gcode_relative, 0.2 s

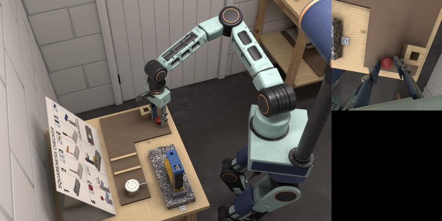R 479 -63 37, 0 0 -100, 80 -59 0, 45. Base. Camera 242 964 1295, 13 -64 -75, -99 -16 -3

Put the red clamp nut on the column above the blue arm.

G91 G1 X-0.4 Y0.2 Z-0.6
